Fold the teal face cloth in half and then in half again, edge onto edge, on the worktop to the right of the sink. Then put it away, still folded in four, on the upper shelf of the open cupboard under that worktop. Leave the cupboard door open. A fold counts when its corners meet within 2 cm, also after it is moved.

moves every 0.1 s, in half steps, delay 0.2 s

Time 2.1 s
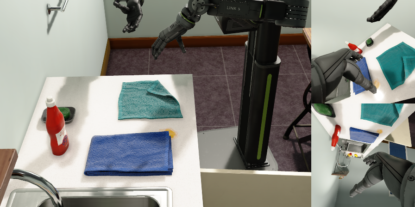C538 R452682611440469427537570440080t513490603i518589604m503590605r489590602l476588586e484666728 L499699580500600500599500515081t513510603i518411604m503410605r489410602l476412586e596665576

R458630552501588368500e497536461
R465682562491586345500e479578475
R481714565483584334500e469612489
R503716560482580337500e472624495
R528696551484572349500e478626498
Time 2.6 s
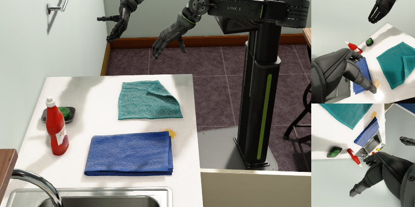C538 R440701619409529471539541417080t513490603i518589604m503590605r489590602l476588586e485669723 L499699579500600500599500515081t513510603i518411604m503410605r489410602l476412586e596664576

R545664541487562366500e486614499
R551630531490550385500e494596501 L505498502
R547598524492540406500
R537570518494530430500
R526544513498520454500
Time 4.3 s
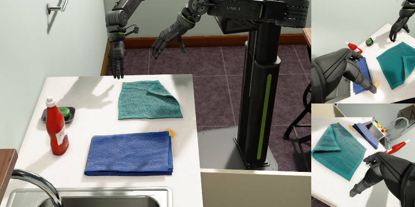C538 R451750632500600497499497400080t513490603i518589604m503590605r489590602l476588586e480700724 L499699580500600500599500515081t513510603i518411604m503410605r489410602l476412586e596665576

hold
Rt500505501i500495501m500495500r500495500l500497502 L496504502498504501500t500495501i500505501m500505500r500505500l500503502
Rt500510501i500490501m500489500r500489500l500492504 L490512503498512501500t500490501i500510501m500511500r500511500l500508504
R504500503t500511501i500487501m500488500r500488500l500491504 L479528503497524504500t500489501i500513501m500512500r500512500l500509504
R503502501t500513500i500488500m500488500r500488500l501491504 L467540502497534504500t500488500i500512500m500512500r500512500l501509504
R501504502t500512500i500489500m500488500r500488500l501493502 L459552500496542505500t500488500i500511500m500512500r500512500l501507502
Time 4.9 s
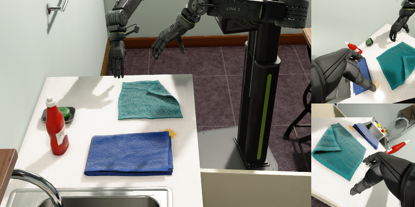C538 R451750632500600497499497400077t513494604i518583605m503585605r490585602l476585588e480699724 L498700580500600499599500513077t513506604i518417605m503415605r490415602l476415588e596665576

R501504502t500511500i500490500m500489500r500489500l500490502 L454556500496546505500t500489500i500510500m500511500r500511500l500509502
Rt500505500i500498500m500498500r500494500 L453560501496548505500t500495500i500502500m500502500r500506500l500508501
R502502504t500501500i500499500m500499500r500499500l500498500 L451560502496550505500t500499500i500501500m500501500r500501500l500502500
Rt500501500i500498500m500499500r500499500l500498500 L451560502496550505500t500500499i500501500m500501500r500501500l500503500
R502502504t500507499i500494499m500496499 L451560502494550506500t500494499i500505499m500503499
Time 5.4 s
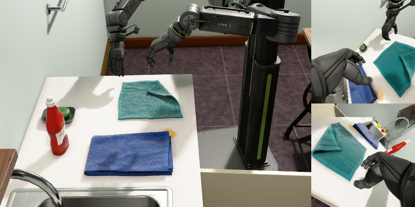C538 R451750632500600497499497400044t513511605i518567606m503568605r490567602l477570592e480700724 L490709579497600498599503487044t513489605i518433606m503432605r490433602l477430592e589675570

R504502503t500501500i500499500m500499500 L451562502494550506500t500499500i500502500m500502500l500501500
R504504503t500507500i500497500m500498500 L451562502494550506500t500496500i500502500m500501500l500501500
Rt500498500i500501500 L451562502496550505500t500501500i500499500m500501500
R502502504m500499500 L451560502496550505500m500501500
R502502504 L451560502496550505500t500501500
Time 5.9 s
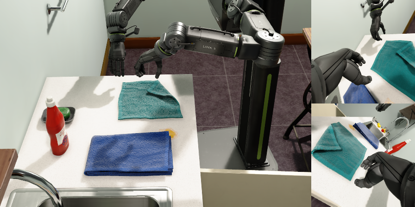C538 R451751632500600497499497400039t513514604i518565605m503567605r490566602l477568592e480700724 L480721579493600496589504455040t513487604i518435605m503433605r490433602l477432592e576691565

R502502504498500501500t500499500i500501500 L451560502494550506500e417576515
R502502504 L452560503494550506500e421556518
R504502503 L452560503494550506500e421536518
R504502503 L452560503496550505500e420524521
R503502501 L451560502496550505500e417514523
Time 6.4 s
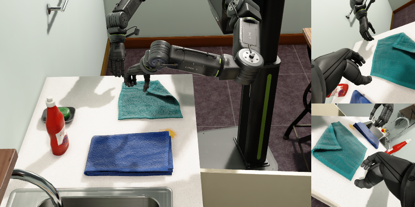C538 R451752632500600496499496400040t513513604i518565605m503566605r490566602l477568592e480701724 L470733578489599497569505428040t513487604i518434605m503434605r490433602l477433592e561708567

R503502501 L450558500495550507500e414510526
R503502501 L450558500495550507500e413500529
R504502503 L454554500494546506500e415484528
R502502504 L460548501494542506500e421470527
L470536500496532505500e435470524
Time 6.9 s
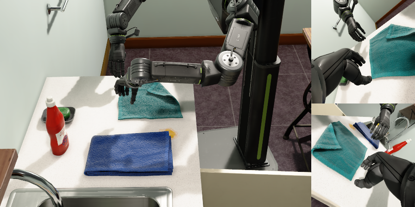C538 R451753632500600496499496400040t513513604i518565605m503566605r490566602l477568592e480701724 L460746578485599499541505409040t513487604i518434605m503434605r490433602l477433592e546711571

R502500504 L481522499496522505500e450476518
L490512499496512502500e466486514
Le480492509
hold
hold
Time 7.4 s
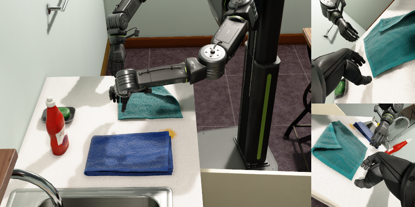C538 R451753632500600496499496400040t513513604i518565605m503566605r490566602l477568592e480701724 L454753578482598500520504402040t513487604i518434605m503434605r490433602l477433592e534706575

hold
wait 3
L505496504
L506496506
hold
hold
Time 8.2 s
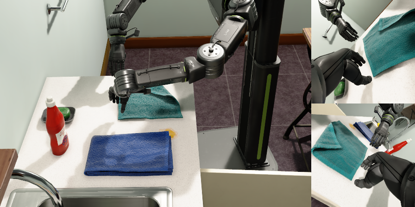C538 R451753632500600496499496400040t513513604i518565605m503566605r490566602l477568592e480701724 L454753578482598500520503402040t513487604i518434605m503434605r490433602l477433592e534706575

hold
R508510502 L504508503
R513522502e504524498 L504520503
R520540503 L505538502e491508505
R522552504 L505550502e492510507
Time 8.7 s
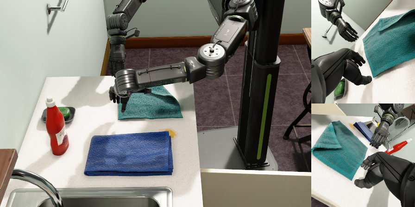C538 R452754632500600496499496400040t513513604i518565605m503566605r490566602l477568592e480702724 L454754578482598500520503402040t513487604i518434605m503434605r490433602l477433592e535706575

R522554504 L505552502
R518548504 L506546503
R511534503 L505534502
R508522502 L504524503
R504512503
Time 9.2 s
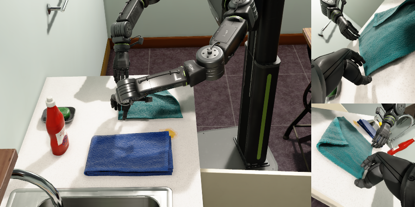C538 R455763632500600496499496400040t513513604i518565605m503566605r490566602l477568592e481707725 L455763578482598500520503402040t513487604i518434605m503434605r490433602l477433592e534708576

L502504504
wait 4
L502500504
R504504503 L502502504
R503506501 L501506502
R503510501 L501510502i500500501
R501498502 L501498502
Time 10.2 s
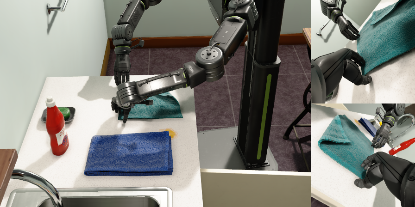C538 R455766632500600496499496400040t513513604i518565605m503566605r490566602l477568592e481709725 L455765578482598500520503402040t513487604i518435605m503434605r490433602l477433592e534710576

Rm500500501
R501498502 L501498502i501499500
hold
Li501499500
Rm500501500
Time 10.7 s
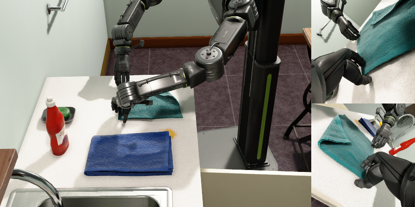C538 R455766632500600496499496400039t513513604i518565605m503565605r490566602l477568592e481709724 L455765578482598500520504402040t513487604i518435606m503434605r490433602l477433592e534710576

Rt500502500i500499500m500498500r500498500 Lt500498500i500501500m500501500r500502500
R503500501t500505500i500495500m500495500r500495500l500496500 L502500504t500495500i500505500m500505500r500505500l500504500
R502502499r500495500 L501502506r500505500
R503502496t500504500i500495500m500495500r500495500 L502502508t500496500i500505500m500505500r500505500l500504500
R503502496t500504500i500495500m500494500r500495500l500496500 L500504509t500497500i500506499m500505500r500505500l500504500
R503502496i500495500r500495500l500496500 L500504509t500497500i500506500m500505500r500505500l500504500
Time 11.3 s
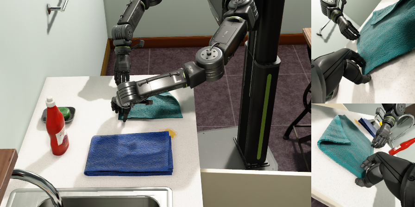C538 R455766631500600496499496400031t513518604i518562605m503562605r490561602l477564592e482709724 L455765578482598500520504402032t513483604i518437606m504439605r490439602l477437592e534710576

R501502497t500504500i500495500m500495500r500495500l500496500 L500502509500502500500t500497500m500505500r500505500l500504500
R501502497t500504500i500495500m500494500r500495500l500496500 L500502509t500497500i500505500m500505500r500505500l500505500
R500502496502500499500t500504500i500494500m500494500r500495500l500495500 Lt500497500i500506500m500505500r500505500l500505500
R500502496t500504500i500494500m500494500r500495500l500494500 L500504509t500497500i500506500m500505500r500505500l500505500
R503504496t500504500i500494500m500494500r500494500l500494500 L500504509t500496500i500506500m500505500r500505500l500506500
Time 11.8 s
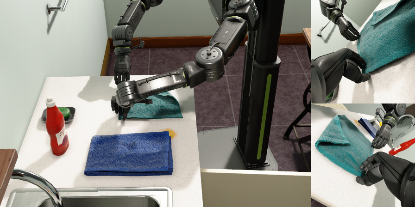C538 R455765630500600496500496400021t513522604i518556606m503556606r490554602l476559592e482710723 L454765580482598501519504402022t513479604i518442606m504446605r490446602l476443592e534710576

R501504497t500504500i500493499m500494499r500494500l501494500 L500504509i500507499m500505500r500505500l500506500
R501504497t500504500i500493499m500494499r500494500l501494500 L500504509t500496500i500507499m500505500r500505500l501506500
R501504497t500504500i500493500m500494500r500494500l500494500 Lt499496501i500507500m500505500r500506500l501506500
R501504497t500505500i500494500m500495500r500494500l500494500 L501504506t499496500i500501500m500506500r500506500l500506500
R501504497t499505500i500493499m500494500r500494500l500494500 L501504506t500495500m500506500r500506500l500506500
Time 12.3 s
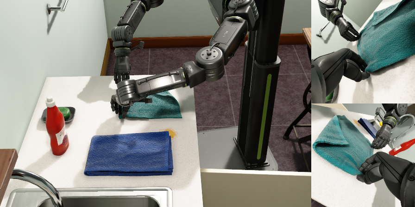C538 R455765629500600496500496400008t513528605i518548606m503549606r490545603l477549592e483710720 L454765581482598501519504402010t513474605i517449606m503453606r490454602l477452592e534710576

R501504497t499506500i500492498m500493499r500495499l500494500 L499504507t500493499m500506499r500506500l500506500
R501504497t499507499m500498499l500495499 L499504507m500506500
Rt500507498i500496499m500498499 Lt500493500m500504499
Rt500514495i499493497m500496498 Lt501496499i500501500m500502499r500500499l500500499
Rt501519493i499490496m501494498 Lt502489497i500505499m500504498l500500499
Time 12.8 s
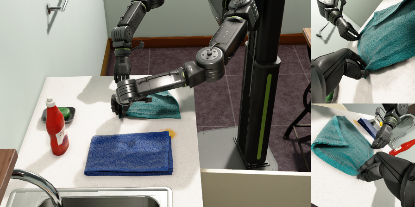C538 R455765628500600496500496400003t513529606i518544606m503545605r489538602l477540591e483710719 L454765582482598501519504402004t512471605i517450605m503459607r489462603l477460592e534710576

Rt501521493i499489496 Lt502483494i500509498m501506497
Lt502480493i500510497m501507497
Lr500501500
Rm500494498 L503504501
R503494501499498503500i497489495 L508494498
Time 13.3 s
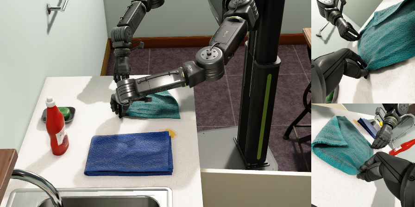C538 R455765627500600496500496400001t514530606i519543606m504544606r489538602l477540591e484710719 L454765582482598501519504402001t512469605i518451606m503460606r489461602l477460591e534710576

R504478498499494507500 L513480495499498503500
R505450493496488514500t501520492i498488495m500494497 L527450490500498504500
R508416486494482519500 L540416485502498508500m501507496
R511390483491476525500e490444503 L551390481503498510500
R509374479490472528500e494438497 L556376477504498512500
R503370476488468529500e499440489 L553370476503494514500
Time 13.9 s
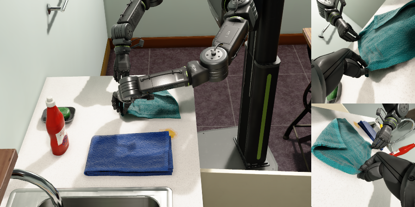C538 R455758626493600494506495400001t513531605i519545606m504544606r489538602l477540591e482705720 L457758580480598501520505402000t513466604i518453605m503460606r489462602l477460591e542706572

R495370473488468529500 L547370474504492516500
R483370473485466526500 L537372475503486519500
R473374471484464525500 L528374476504482520500
R465382473484466520500e524456448 L519382481503480521500
R463394474483468518500e529452436 L513394482503478521500
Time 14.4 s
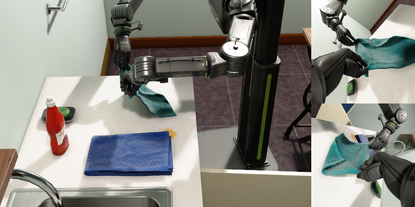C538 R454736620478596485526491404001t514531605i519545606m504544606r489538602l477540591e482696719 L465736576471596501523508403000t513465604i518453605m504460606r489462602l477460591e553700567

R466410480485472515500e537452434 L508410485502480520500
R471424484487476514500 L507426487502482517500
R478444489490484510500 L504444491502486512500
R487462493493488508500 L503462496502492508500
R495478498t500519493 L502476499
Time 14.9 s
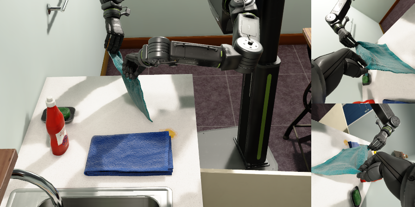C538 R447716615472591471547486413000t514531605i519545606m504544606r489538602l477540591e487687708 L467716571458591498535514407000t513464604i518452605m504463604r489462602l477460591e561695566

L501486502499498503500
hold
hold
L504498503
hold
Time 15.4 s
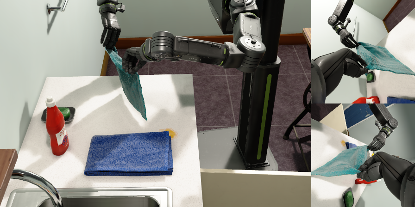C538 R445711613471590466552485416000t514531605i519545606m504544606r489538602l477540591e492685701 L467711570455589497538516409000t513463604i518452605m504463604r489462602l477460591e563694565

hold
hold
hold
hold
hold
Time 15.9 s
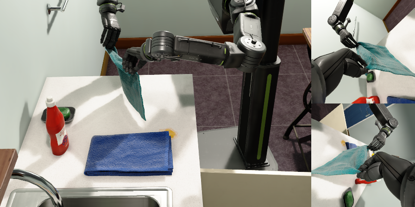C538 R445711613471590466552485416000t514531605i519545606m504544606r489538602l477540591e492685701 L467711570455589497538516409000t513463604i518452605m504463604r489462602l477460591e563694565

hold
hold
hold
hold
hold
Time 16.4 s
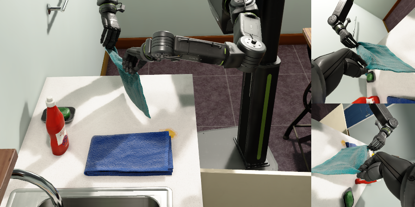C538 R445711613471590466552485416000t514531605i519545606m504544606r489538602l477540591e492685701 L467711570455589497538516409000t513463604i518452605m504463604r489462602l477460591e563694565

R509502509 L506500506
R513506511 L511504508
R524512519 L522512511
R534518525497500499500 L532518517
R552524533498500496500 L547524524501500497500
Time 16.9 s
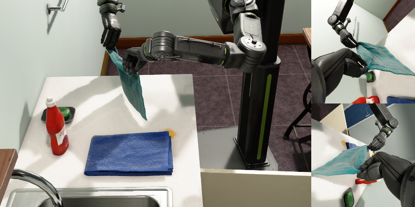C538 R445711613471590467552485416000t514531605i519545606m504544606r489538602l477540591e490685703 L468711571455589497538516409000t513463604i518452605m504463604r489462602l477460591e563694565

R567528539499500494500e458512591 L563526532503500496500
R585528547502500492500 L581528540505500493500
R600530555505500488500 L597528550506500490500
R610532561507500487500 L610530556507500487500e597482511
R616534562508500485500 L614532559508500485500e599482519
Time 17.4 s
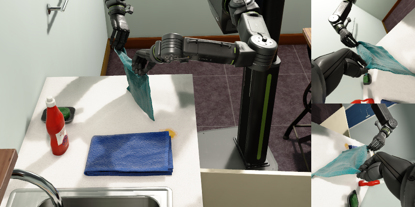C538 R456716619472590467551484415000t514532605i519545606m504544606r489538602l477540591e481687723 L478716576457590497538516409000t513463604i518451606m504463604r489462602l477460591e578692566

R613544562511500483500e489486563 L612542560507500480500
R608556557515500478500 L606554556509500475500
R599572553521500475500 L598572551508500468500
R592582548524500473500 L590582549509498466500
R582586542526500472500 L580586543508498464500
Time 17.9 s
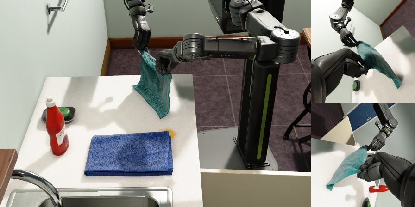C538 R475723629480594472549484414000t514532605i519545606m504544606r489538602l477540591e478685734 L497723585466594501540515410000t513463604i518451606m504463604r489462602l477460591e593689569

R572580536523502476500e498522496 L571578539505498468500
R556562529519502481500e499516498 L556562531504500473500
R541544521513500486500e500510496 L542544523503500480500
R524526514 L526526513
R512512509504500495500
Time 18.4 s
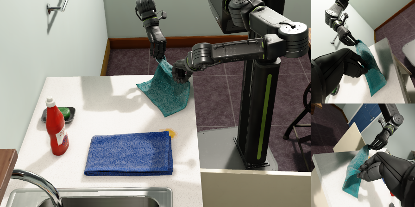C538 R491739638497599487546490412000t514532605i519545606m504544606r489538602l477540591e478689736 L513740594487599505544510411000t513463604i518451606m504463604r489462602l477460591e600686571

hold
hold
hold
R492502493501498502500 L494502494498498501500
R480506484499496503500 L483506486498496501500
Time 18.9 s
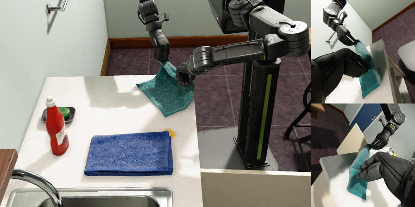C538 R494742639500599489546491411001t514532605i519545606m504544606r489538602l477540591e478689736 L516742595491599506545509411000t513463604i518451606m504463604r489462602l477460591e600686572

R458518464500494504500 L466516471496494502500
R438528449500492504500 L448526458496492502500
R425542441503492505500 L434540449495492498500
R421554443506494503500e526568413 L429554450495494496500
R429562452509498500500 L433562457495496491500
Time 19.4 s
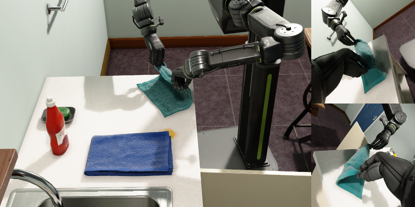C538 R487745633498599490549492413000t514531605i519545606m504544606r489538602l477540591e478693731 L510745590490599504547508412000t513463604i518451606m504463604r489462602l477460591e596687570

R442566465512500498500 L443566467494498489500
R458562477512500498500 L458560477493498488500
R471554484511500499500 L472552486494498489500
R482542492509500500500 L482540492495500491500
R490528494 L489528497
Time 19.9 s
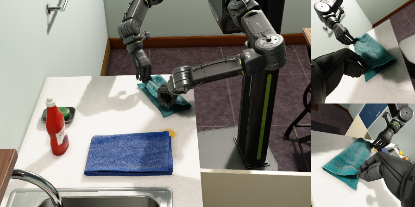C538 R474757625500600497550497414001t514531605i519545606m504544606r489538602l477540591e484704716 L498757582497600501550503413000t513463604i518451606m504463604r489462602l477460591e581693566

R496516500 L495516498498500496500
hold
hold
hold
hold
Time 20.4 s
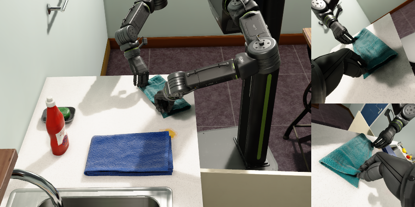C538 R472762623500600500550500414001t514531605i519545606m504544606r489538602l477540591e487707710 L496762581500600500550500413000t513463604i518451606m504463604r489462602l477460591e576696565

R501498502500504500500 L499498498500504500500
R501498502502508499500i497487495 L495498496500506500500t501489495r500499501
Rt499510496i498495498m500501499r499507502l498506502 L493496492t501497498i499503499m499495501r499493502l498494502
R500498504500506500500t499494499i499509500m500513500r499515502l498518502 L494496494498506501500t500512501i499492500m499479504r498480502l498482502
R499498507500504500500t499483499i500518500m500517500r499525501l500523501 L498496492t500523501i499485499m499472502r500477500l500477501
R500496509t499480499i500520498m500515499r500519500l502519499 L503496494t499525501i500485499m500477500r500479500
R499496510t500485500i500514499m500512500r501510499l502511499 L504496495t500516500i500488499m501484497r502490498
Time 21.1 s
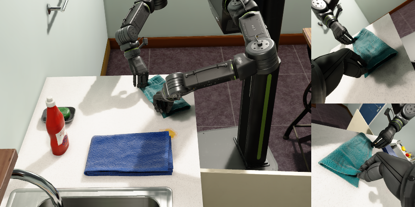C538 R472762623500600501548500412004t513531605i518547607m503548606r489544603l475547593e487707710 L495762580500600500548500412000t513464603i518448606m503458606r488455604l475453593e575697565

R499494510t500494500i500505499m500506500r501506499l501506499 L506494494t500506500i500493499m501490497r501495499l502494499
R499488512497500499500m500503500r501504499 L506488494502500499500i500496500l501496499
R498478513 L507480492503500501500r500498500
R497464515495500498500 L509466491505500502500i499500500
R495454516494500497500 L509454491506500503500i499502500m500501500
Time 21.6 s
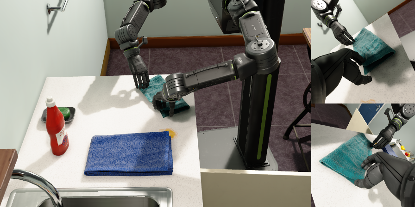C538 R471761625500600500547500412040t513513604i518566605m503565606r489565603l476567592e486707712 L496761578500600500547500412044t513487604i518430605m504431604r490435602l477434592e575696565

R497456515494500497500 L509454491506500503500i499503500m500502501
R498464513494500497500 L507462492505500504500i500503501m500503501
R498476508 L504476495504500503500i500503501
Li500503500m500502501
Li500503500m500502501
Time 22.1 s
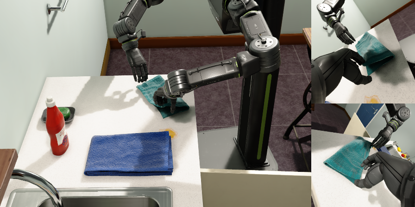C538 R470754627502600496546496412040t513513604i518566605m503566605r490566602l476568592e483705717 L497753576498600504547504412042t513487605i517432605m503432604r489434602l477433592e577695565

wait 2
R504498503 Lm500501500
L502498504
hold
R502508499503500501500
R503522494506500503500
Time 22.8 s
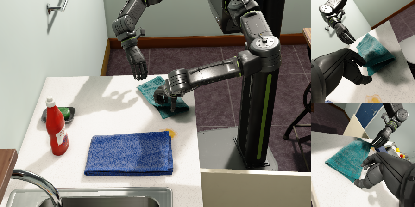C538 R470753627502600496546495412040t513513604i518566605m503566605r490566602l476568592e483704717 L497753576498600505547505412039t513487605i518435606m503435605r489434602l477433592e577695565

R504540486512500505500e522504456
R504552482515500508500 Li500500499m500499500
R503552485513500507500
R504546491508500507500
R504534498 Li500499500
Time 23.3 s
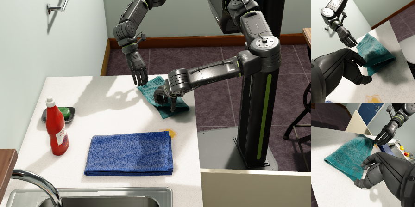C538 R470760624500600503546503411040t513513604i518566605m503566605r490566602l476568592e487706710 L497753576498600504547505412039t513487605i518435605m503434605r489434602l477433592e578695565

R503524501
R501514502501500502500
hold
hold
hold
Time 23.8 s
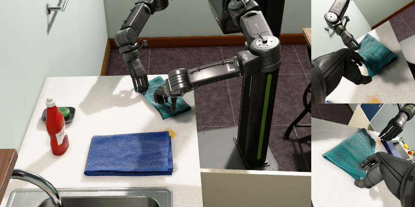C538 R470765624498600504547505412040t513513604i518565605m504565605r490566602l476568592e488708708 L497753576498600504547505412040t513487605i518435605m503434605r489434602l477433592e577695565

hold
R504502503t500505500i500496500m500496500r500495500l500497500
R504502500t500506500l500496500
R504504498i500496500m500496500r500495500
R504504498t500505500i500496500m500496500r500495500l500496500
R504502498t500504500i500496500m500496500r500495500l501496500
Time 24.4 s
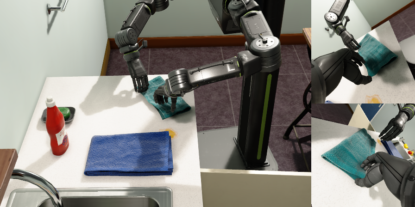C538 R470765623498600504547505412032t513517605i518562605m504562605r490562602l476565592e489708708 L497753576498600505547505412040t513487605i518435605m503434605r489434602l477433592e577695565

R505502497t500504500i500496500m500496500r500495500l501496500
R505502497t500504500i500496501m500496501r500495500l500496500
R505502497t500504500i500496501m500496501r500495500l500495500
R506502499t500504500i500496500m500496501r500495500l500495500
R504504500t500504500i500494500m500495500r500495500l500494500
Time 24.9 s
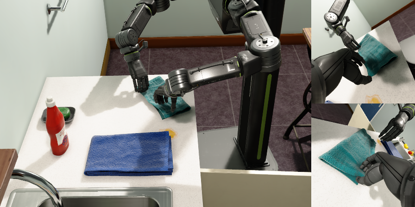C538 R471765622498600504547505412021t513523605i518557605m504556605r490555602l477559592e489708706 L497753576498600504547505412040t513487605i518435605m503434605r489434602l477433592e577695565

R504504498t500505500i500494500m500495500r500495500l500494500
R504502498t500505500i500495500m500495500r500495500l500494500
R505502497t500505500i500494500m500495500r500494500l500494500
R505502497t500505500i500494500m500495500r500494500l500494500
R505502497t500506500i500494500m500495500r500494500l500494500
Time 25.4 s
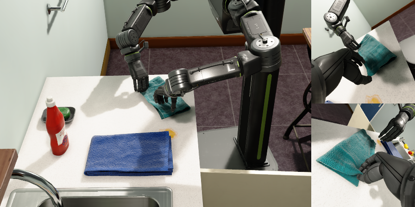C538 R472765621498600504546505412006t513529605i518548606m504548605r490546603l477549592e490708705 L497753576498600504547505412040t513487605i518435605m503434605r489434602l477433592e577695565

R506504499t500507499i500493499m500495500r500494500l500494500
Rt500504499i500493498m500495500l501495499
Rm500494500
R504502503t501508498i499496499m500498499
Rt501514496i499494498m500499498
